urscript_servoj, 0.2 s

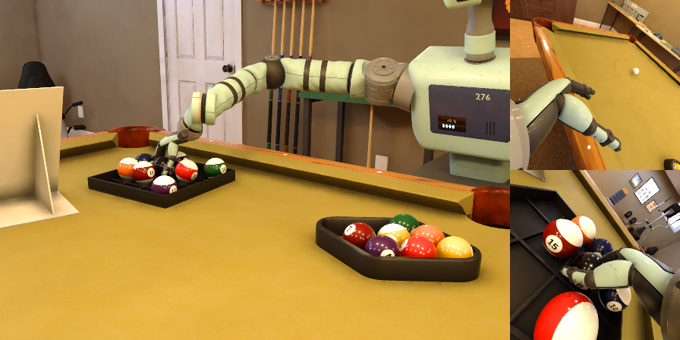R joints 74 88 -67 80 85 -98 130, 567 -597 24, -1 -9 -100, 15 -99 9, 27, tips 56 22 97, 19 70 105, 4 52 106. L joints -39 43 112 141 135 -104 139, 244 471 273, 80 -38 -47, -22 -91 35, 81, tips 13 10 103, 18 -89 104, 3 -89 105. Torso joints 110. Base. Camera 1389 412 379, -73 -63 -27, -66 75 0
servoj([1.2938, 1.5408, -1.1727, 1.4042, 1.4817, -1.7053, 2.2621]) # right
rq_move(171) # right
set_thumb([0.056, 0.022, 0.097]) # right
set_index([0.019, 0.070, 0.105]) # right
set_middle([0.004, 0.052, 0.106]) # right
servoj([-0.6735, 0.7517, 1.9516, 2.4592, 2.3521, -1.8097, 2.4285]) # left
rq_move(0) # left
set_thumb([0.013, 0.010, 0.103]) # left
set_index([0.018, -0.089, 0.104]) # left
set_middle([0.003, -0.089, 0.105]) # left
set_torso([0.110])
set_base([0.000, 0.000, 0.0000])

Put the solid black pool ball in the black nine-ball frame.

servoj([1.3159, 1.5611, -1.1587, 1.4175, 1.5096, -1.7431, 2.2563]) # right
rq_move(218) # right
set_thumb([0.052, 0.030, 0.097]) # right
set_index([0.018, 0.066, 0.105]) # right
set_middle([0.004, 0.050, 0.105]) # right
servoj([-0.6727, 0.7506, 1.9512, 2.4588, 2.3524, -1.8103, 2.4272]) # left
set_base([0.000, 0.000, -0.0001])
